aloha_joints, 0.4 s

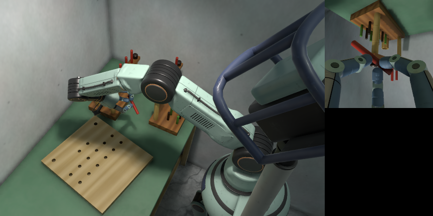R joints -5 50 70 -36 93 79, 501 -98 226, -46 -62 -63, 56 -76 34, 13, tips 0 -21 146, 10 4 143, -11 4 143. Torso joints 308. Camera 98 601 1207, 21 -58 -78, -90 -42 7
[-0.093, 0.880, 1.223, -0.624, 1.625, 1.381, 0.09, 0.000, -0.021, 0.146, 0.010, 0.004, 0.143, -0.011, 0.004, 0.143, 0.308]

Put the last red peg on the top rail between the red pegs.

[-0.073, 0.845, 1.279, -0.702, 1.625, 1.667, 0.00, 0.000, -0.021, 0.146, 0.004, 0.002, 0.139, -0.004, 0.002, 0.139, 0.308]
